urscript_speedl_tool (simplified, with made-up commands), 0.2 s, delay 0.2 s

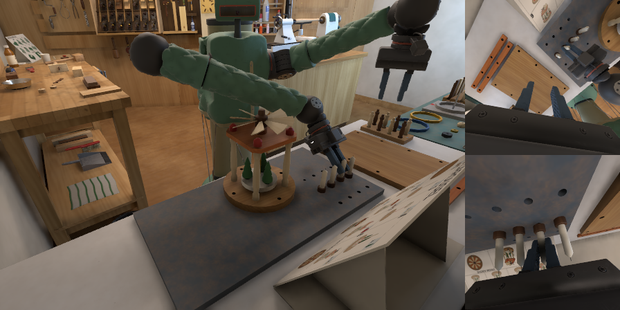R 321 423 640, 41 66 -62, 83 0 55, 12. L 430 217 689, 0 100 0, -90 0 44, 35. Camera 1287, -1 50 87, 100 2 0

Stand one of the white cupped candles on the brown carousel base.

right: speedl(in_tool([-0.161, -0.055, -0.088, -0.11, 0.00, -0.11]), a=5)
right: rq_move(255)
left: speedl(in_tool([-0.001, 0.002, -0.002, 0.00, 0.00, 0.00]), a=5)
left: rq_move(175)
